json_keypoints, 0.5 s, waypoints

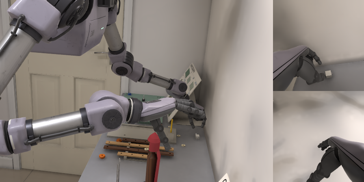R 351 -149 346, 70 8 -71, 60 48 64, 96, tips 15 -12 123, 26 105 124, 5 106 125, -16 106 122, -40 102 103. L 479 541 62, 16 -25 -96, -94 -33 -7, 16, tips 15 -25 125, 22 -68 126, 5 -44 74, -11 -40 66, -27 -37 59. Base. Camera 296 -897 690, -9 95 -31, 99 11 6
{"right": {"points": [266.7, -157.9, 430.7, 316.4, -176.4, 308.5, 385.5, -120.7, 383.2], "thumb": [15.0, -12.1, 123.1], "index": [25.9, 105.5, 124.4], "middle": [5.0, 106.4, 125.3], "ring": [-16.1, 106.2, 121.7], "little": [-39.7, 102.0, 103.2]}, "left": {"points": [460.2, 571.0, 177.2, 462.1, 535.4, 61.3, 496.0, 547.4, 63.7], "thumb": [15.1, -24.8, 124.5], "index": [22.4, -68.1, 125.6], "middle": [5.0, -43.7, 74.2], "ring": [-11.3, -40.0, 65.6], "little": [-27.0, -37.2, 59.4]}, "base": [0.0, 0.0, 0.000]}

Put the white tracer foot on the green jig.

{"right": {"points": [266.5, -158.4, 430.8, 316.2, -177.0, 308.5, 385.3, -121.3, 383.2], "index": [25.9, 105.4, 124.4], "middle": [5.0, 106.3, 125.3], "ring": [-16.1, 106.2, 121.8]}, "left": {"points": [458.5, 559.6, 134.4, 461.8, 523.5, 18.6, 495.7, 535.6, 21.4], "thumb": [15.0, -24.4, 124.4], "index": [22.7, -68.7, 125.1], "middle": [5.0, -43.7, 74.3], "ring": [-11.5, -40.2, 65.7], "little": [-27.2, -37.1, 59.4]}}
